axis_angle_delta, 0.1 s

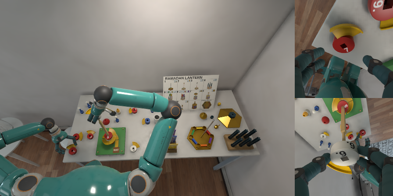R 386 -11 418, 16 39 -91, -93 36 0, 45, tips 0 -31 145, 12 31 146, -12 31 147. L 338 269 66, -36 -24 -90, 54 -84 0, 70, tips 0 44 145, 12 -43 147, -12 -43 146. Base. Camera -14 -261 1112, 57 -2 -82, -6 -100 -1

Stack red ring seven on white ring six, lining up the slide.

right position: 0.0 0.0 -0.6; rotation: -0.70 -0.13 0.71 0.7; gripper: 3.1; thumb: 0.0 2.1 -0.7; index: 0.0 -1.7 -0.4; middle: 0.0 -1.7 -0.4
left position: -0.2 -0.1 -1.0; rotation: 0.70 0.13 -0.71 0.7; gripper: 6.5; thumb: 0.0 -0.5 0.1; index: 0.0 0.5 0.0; middle: 0.0 0.5 0.1
base: 0.0 0.0 0.0
